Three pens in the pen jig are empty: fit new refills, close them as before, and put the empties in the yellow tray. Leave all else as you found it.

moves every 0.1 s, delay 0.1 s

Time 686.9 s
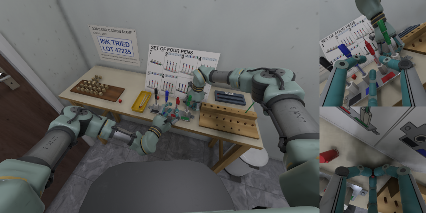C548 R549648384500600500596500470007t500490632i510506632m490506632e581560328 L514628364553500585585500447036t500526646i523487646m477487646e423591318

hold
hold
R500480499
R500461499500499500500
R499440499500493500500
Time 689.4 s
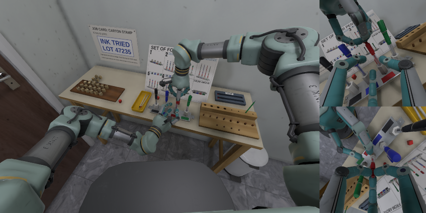C548 R521615373500600500519500598007t500490632i510506632m490506632e574535329 L514628364553499585585500447036t500526646i523487646m477487646e423591318

R500502498500530500500
R500502499500524500500
hold
hold
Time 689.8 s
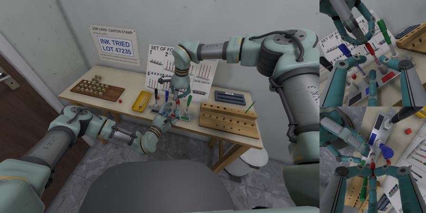C548 R521615373500600500544500590007t500490632i510506632m490506632e574536329 L514628364553500585585500447036t500526646i523487646m477487646e424591318

R500499498
hold
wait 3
R500496499500504500500i485493488m513491488
R500494499500511500500t500510493m513490488
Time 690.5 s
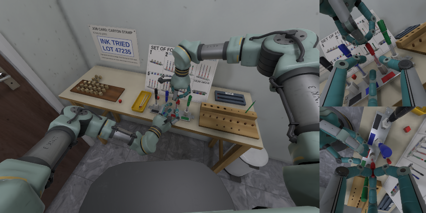C548 R521615373500600500546500589007t500490632i510506632m490506632e574536329 L514628364553500585585500447036t500526646i523487646m477487646e424591318

R500494499500531500500
R499495499500552500500
R499497498500568500500
R499498498500576500500
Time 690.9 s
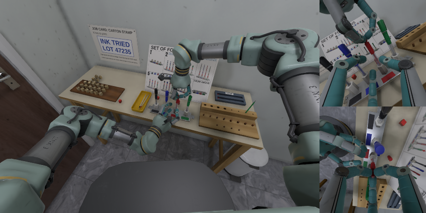C548 R521614373500600500573500568007t500490632i510506632m490506632e574536329 L514628364553500585585500447036t500526646i523487646m477487646e423591318

R500498498500579500500
R500498499500580500500
R500498499501580500500
R500498498501580500500
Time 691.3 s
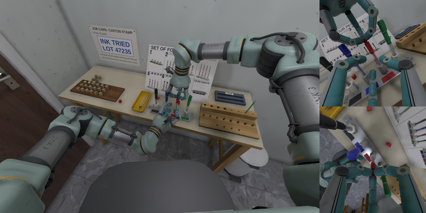C548 R521614373500600500600500490007t500490632i510506632m490506632e575538329 L514628364553500585585500447036t500526646i523487646m477487646e423591318

R500498498501580500500
R500498498500580500500
R500498499500580500500
R499498499500580500500
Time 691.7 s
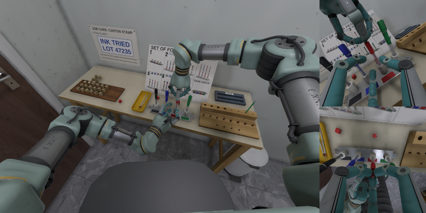C548 R522614373500600500558500418007t500490632i510506632m490506632e576540329 L514628364553500585585500447036t500526646i523487646m477487646e423591318

R499498498500580500500
R499498498500580500500
R500499498500580500500
R500499499500580500500e498506501
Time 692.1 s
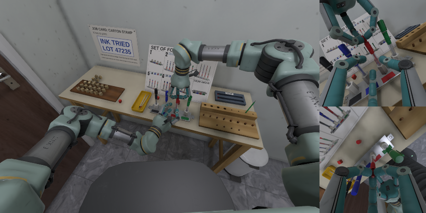C548 R521614373500600500475500403007t500490632i510506632m490506632e576543329 L514628364553500585585500447036t500526646i523487646m477487646e423591318

R500499498500580500500 Le503497502
R499499499500580500500
R499498499500580500500
R499498499500580500500
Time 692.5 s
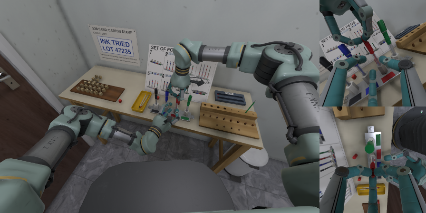C548 R521614373500600500410500456007t500490632i510506632m490506632e577544329 L514627364553499585585500447036t500526646i523487646m477487646e424590318

R500498498500580500500
R500499498500577500500
R500501498500560500500
R499503499500540500500t500507495i488495491m510492491
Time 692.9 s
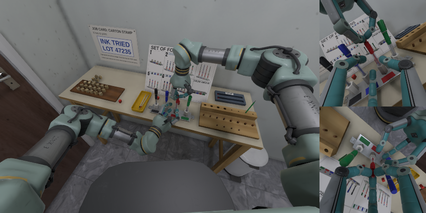C548 R521614373500600500407500538007t500490632i510506632m490506632e577548329 L514628364553500585585500447036t500526646i523487646m477487646e424590318

R499503499500521500500t500502498i496498497m504497497
Rt500499500i501500500m499500500
Rt500498500i502501500m498501500
Rt500498500i502502500m498502500
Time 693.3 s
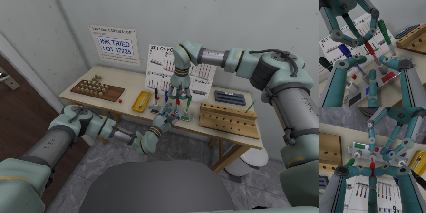C548 R521615373500600500420500560009t500488632i511506632m489506632e577549330 L514628364553500585585500447036t500526646i523487646m477487646e424590318

R500499498
R500498498500499500500t500499500i501501500
R500494498500496500500t500499500
R500489499500489500500t500499500
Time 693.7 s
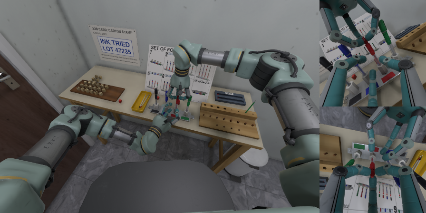C548 R521615373500600500420500560012t500487632i512507632m488508632e577549330 L514628364553500585585500447036t500526646i523487646m477487646e424590318

R500489499500469500500
R500492499500448500500
R500496499500432500500
R499498499500424500500t500499501i500500501
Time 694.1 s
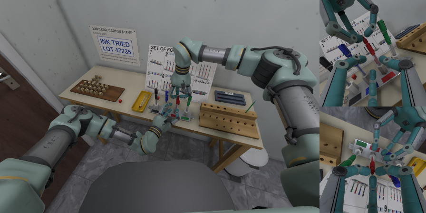C548 R522613373500600500404500529013t500486632i513507632m488508632e577546329 L514628364553500585585500447036t500526646i523487646m477487646e424590318

R499498499500421500500
R499498499501419500500m499500500
R500499498500419500500
R500498498500419500500
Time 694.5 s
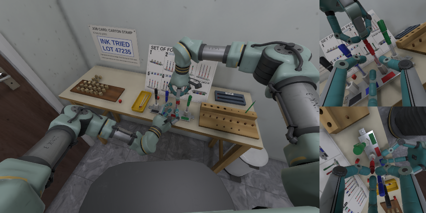C548 R521613373500600500415500448014t500485633i513507633m487508632e576542329 L514628364553500585585500447036t500526646i523487646m477487646e424590318

R500499498500420500500
R500498499500420500500
R500498499500420500500
R500499499500419500500
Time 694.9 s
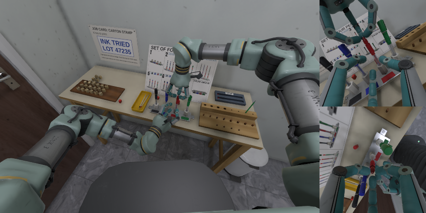C548 R521613373500600500485500401014t500485633i513507633m487508632e575540329 L514628364553500585585500447036t500526646i523487646m477487646e424590318

R500499499500419500500
R500499499500419500500
R500498498500419500500
R500498498500419500500
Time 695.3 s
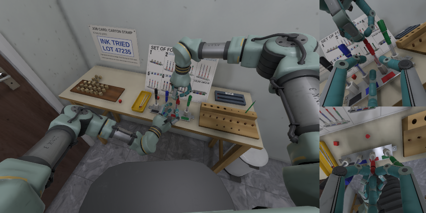C548 R522613373500600500566500425014t500485633i513507633m487508632e575537329 L514628364553500585585500447036t500526646i523487646m477487646e424590318

R499498498500419500500
R499498499500420500500
R499499499500420500500
R500499499500420500500
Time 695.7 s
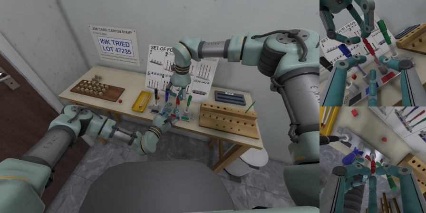C548 R521613373500600500600500502014t500485633i513507633m487508632e574535329 L514628364553500585585500447036t500526646i523487646m477487646e424590318

R500499498500419500500
R500500499500422500500
R500504499500435500500
R500508499500453500500
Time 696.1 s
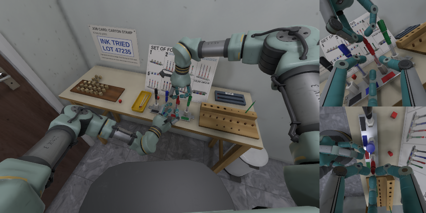C548 R521613373500600500564500577014t500485633i513507633m487508632e574534329 L514628364553500585585500447036t500526646i523487646m477487646e424590318

R500508498500472500500
hold
hold
hold
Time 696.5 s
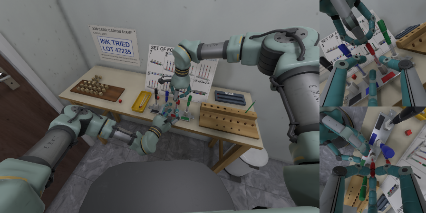C548 R521615373500600500536500593014t500485633i513507633m487508632e573535329 L514628364553500585585500447036t500526646i523487646m477487646e424590318

hold
hold
Rt500505500i495497500m504498500
hold
Rt500505499m504498500
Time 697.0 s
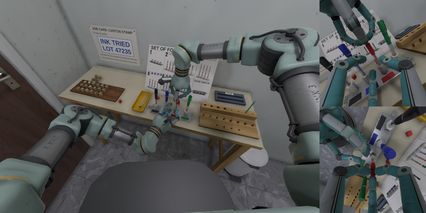C548 R521616373500600500536500593009t500488633i510506633m489507633e574535329 L514628364553500585585500447036t500526646i523487646m477487646e424590318

Rt500502498i497498497m503498498
R500499499t500506495i491495492m509495493
Rt500510492i486492487m514492488
R500497499500504500500t500511492i485492487m515491487
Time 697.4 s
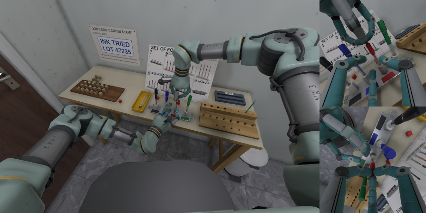C548 R522616373500600500536500593007t500489632i510505632m489506632e574535329 L514628364553500585585500447036t500526646i523487646m477487646e424590318

R500495499500512500500
R499494499500528500500
R500495499500548500500
R500497499500564500500i484492487
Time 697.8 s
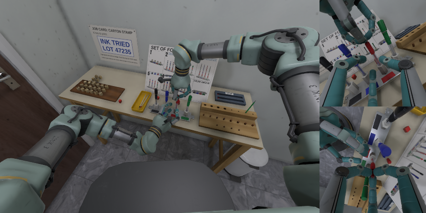C548 R521615373500600500557500582007t500490632i510505632m490506632e573535329 L514628364553500585585500447036t500526646i523487646m477487646e424590318

R500498498500574500500
R500498498500579500500
R500498498500580500500
R499498498501581500500
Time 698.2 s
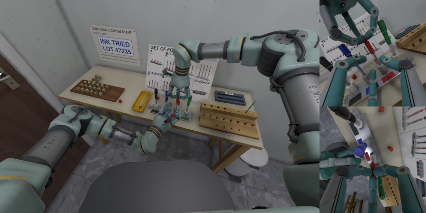C548 R522615373500600500599500515007t500490632i510505632m490506632e574537329 L514628364553500585585500447036t500526646i523487646m477487646e424590318

R499498498501581500500
R499498498500581500500
R500498498500580500500
R500498499500580500500i483494487
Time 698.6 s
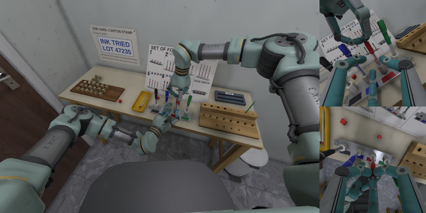C548 R521614372500600500575500434007t500490632i510505632m490506632e575538329 L514628364553500585585500447036t500526646i523487646m477487646e424590318

R500498499500580500500
R500498499500581500500
R499498499500581500500
R499498498500581500500
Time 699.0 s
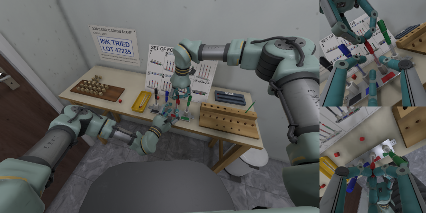C548 R522614373500600500498500400007t500490632i510505632m490507632e576541329 L514628364553500585585500447036t500526646i523487646m477487646e424590318

R499498498500581500500
R500498498500581500500
R500498499500581500500
R500499499500581500500
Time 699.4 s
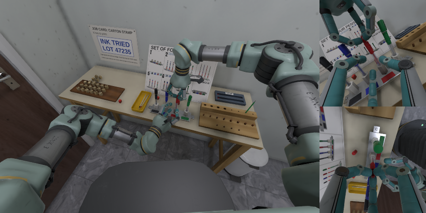C548 R521614372500600500422500437007t500490632i510505632m490507632e576543329 L514628364553500585585500447036t500526646i523487646m477487646e424590318

R499499499500580500500
R499499499500580500500
R499499498500580500500
R500500498500570500500
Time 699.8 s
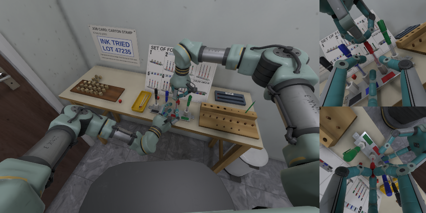C548 R521614373500600500402500518007t500490632i510505632m490507632e577547329 L514628364553500585585500447036t500526646i523487646m477487646e424590318

R500503499500551500500t500510493i483495487m515490486
R500504499500530500500t500505497i491497494m508494494
Rt500499500i499500500m501500500
Rt500498500i501501500m499501500
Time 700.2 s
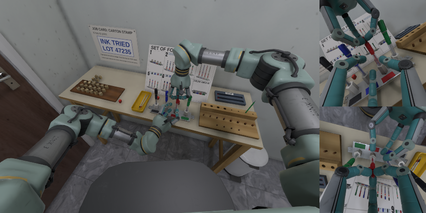C548 R522615373500600500419500559007t500489632i510505633m490506632e577549330 L514628364553500585585500447036t500526646i523487646m477487646e424590318

Rt500497500i503502500m497502500
hold
hold
R500496498500498500500t500499500i501501500m500499500
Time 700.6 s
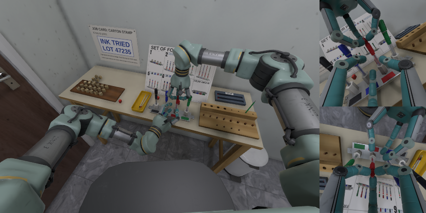C548 R521616373500600500420500560013t500486632i513506633m487508632e577550330 L514628364553500585585500447036t500526646i523487646m477487646e424590318

R500490498500494500500t500499500m500499500
R500488498500480500500
R499490499500458500500
R499494499500439500500
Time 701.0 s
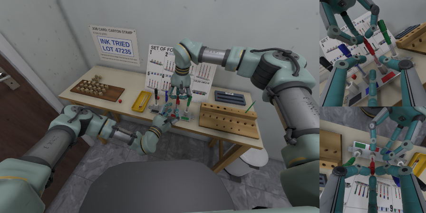C548 R522613372500600500411500545014t500486632i513507633m487507632e577547329 L514628364553500585585500447036t500526646i523487646m477487646e424590318

R499497499500427500500
R500498499500422500500
R500498499500420500500
R500499498501420500500
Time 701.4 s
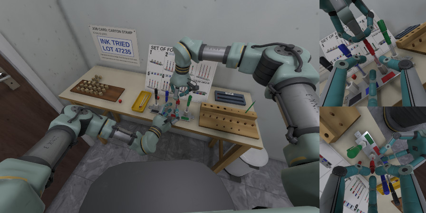C548 R521613373500600499406500467014t500486632i513507633m487507632e577544329 L514628364553500585585500447036t500526646i523487646m477487646e424590318

R500498499501420500500
R500498498500419500500
R500498499500419500500
R499499499500419500500
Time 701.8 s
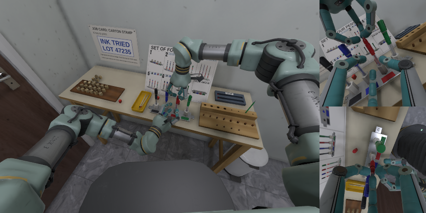C548 R522613373500600500464500407014t500486632i513507633m487507632e576541329 L514628364553500585585500447036t500526646i523487646m477487646e424590318

R499499499500420500500
R500499498500420500500
R500498498501419500500
R500498499501419500500
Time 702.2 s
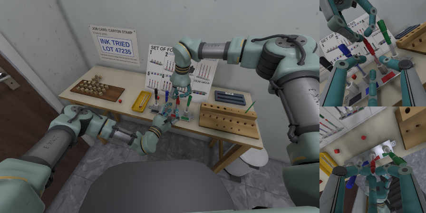C548 R521613373500600500548500412014t500486632i513507633m487507632e575538329 L514628364553500585585500447036t500526646i523487646m477487646e424590318

R500498499500419500500
R500499499500419500500
R500499499500420500500
R499499498500420500500
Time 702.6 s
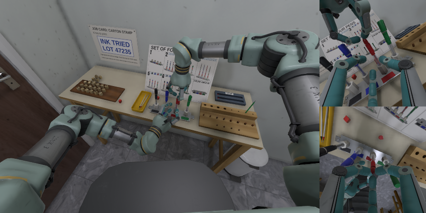C548 R522613373500600500598500480014t500486632i513507633m487507632e575536329 L514628364553500585585500447036t500526646i523487646m477487646e424590318

R499498498500419500500
R499498498500419500500
R500499499500419500500
R500502499500428500500
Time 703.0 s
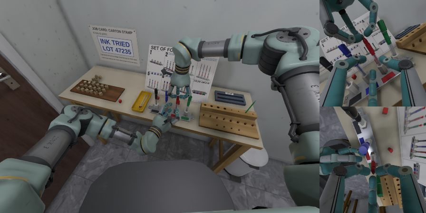C548 R521613372500600500578500562014t500486632i513507633m487507632e574535329 L514628364553500585585500447036t500526646i523487646m477487646e424590318

R500507499500444500500
R500509499500463500500
hold
R500503499
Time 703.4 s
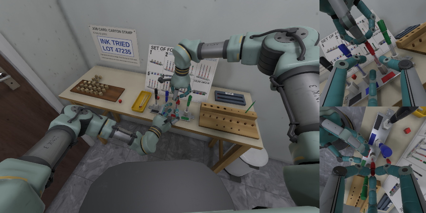C548 R521615373500600500538500592014t500486632i513507633m487507632e573535329 L514628364553500585585500447036t500526646i523487646m477487646e424590318

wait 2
R500499498
hold
Rt500505500i495498500m504498500
hold
